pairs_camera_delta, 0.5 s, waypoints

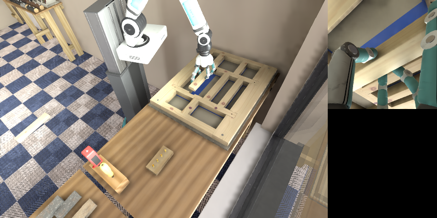R 251 -215 1177, 15 65 74, 76 40 -50, 36, tips 0 -27 146, 100 -32 140, 14 21 146, -15 21 145, -90 -29 145. Base. Camera 900, -11 -63 -77

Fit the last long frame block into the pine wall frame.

position x=+1 y=+4 z=+5 rotation rx=-0.3 ry=+0.5 rz=-0.4 grip=-15 thumb thumb_x=+0 thumb_y=+25 thumb_z=-15 index index_x=+0 index_y=+0 index_z=+0 middle middle_x=+2 middle_y=-19 middle_z=-7 ring ring_x=-4 ring_y=-17 ring_z=-6 little little_x=-1 little_y=+0 little_z=+0 | base forward=+0 left=+0 turn_left=+0.0
